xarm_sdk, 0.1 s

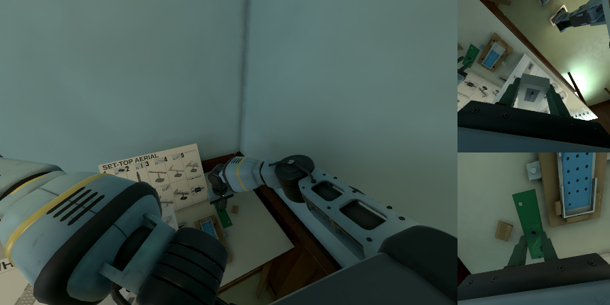R 565 -134 37, 1 -1 -100, -10 100 -1, 27. L 232 34 274, 22 19 -96, -61 79 1, 51. Base. Camera 116 -27 667, 79 -25 -56, -31 -95 0
right.set_servo_cartesian([564.9, -134.3, 37.2, -179.3, 0.2, -174.4])
right.set_gripper_position(210)
left.set_servo_cartesian([232.1, 34.1, 273.8, 179.3, 17.1, -142.3])
left.set_gripper_position(396)
base.move(0.0, 0.0, 0.0)

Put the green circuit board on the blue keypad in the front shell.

right.set_servo_cartesian([565.8, -133.7, 28.2, -179.3, 0.3, -175.0])
left.set_servo_cartesian([232.1, 34.2, 274.0, 179.3, 17.1, -142.3])
left.set_gripper_position(319)
base.move(0.0, 0.1, 0.0)
